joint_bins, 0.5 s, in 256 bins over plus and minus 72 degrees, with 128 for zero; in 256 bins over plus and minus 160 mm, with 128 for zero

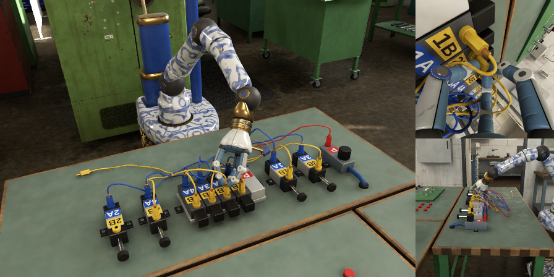R joints -22 36 -20 84 -41 39 83, 704 -47 88, 51 -51 -69, 47 -50 72, 13, tips 0 -17 146, 10 10 146, -8 9 145. Torso joints 432. Base. Camera 1383 -368 701, -79 31 -53, 39 92 -3

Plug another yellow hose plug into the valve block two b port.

126 130 126 131 126 125 133 10 128 128 128 128 128 128 126 130 129 128 128 128 128
